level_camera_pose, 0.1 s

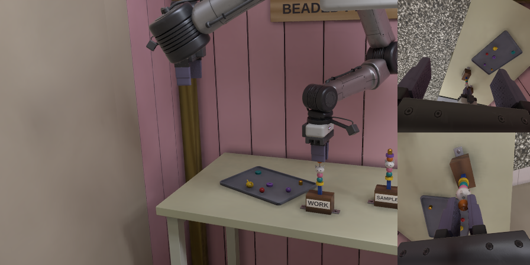R 319 494 1359, 0 100 0, -52 0 -85, 15. L -41 244 1376, 0 100 0, 28 0 96, 94. Base. Camera 665, -2 28 96, 100 6 0
R580624590500600500448500415015 L490561594500600500528500596094 B500500500

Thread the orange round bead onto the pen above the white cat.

R580627590500600500448500415013
